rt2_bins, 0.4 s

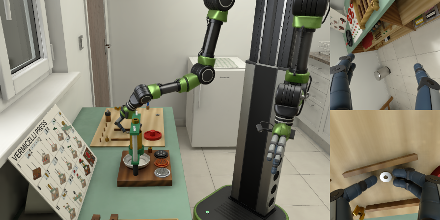R 521 -404 10, 3 -4 -100, -62 78 -5, 29, tips 0 -24 129, 12 23 130, -12 23 130. L 473 364 168, 67 24 -70, -66 -24 -71, 126, tips 0 75 145, 12 -74 147, -12 -74 147. Base. Camera 1292 731 683, -62 -69 -37, -74 67 1

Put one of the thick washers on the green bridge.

0 128 128 128 128 128 128 224 128 132 128 128 125 128 128 125 128 128 128 128 128 128 128 0 128 128 128 128 128 128 128 128 128 128 128 128
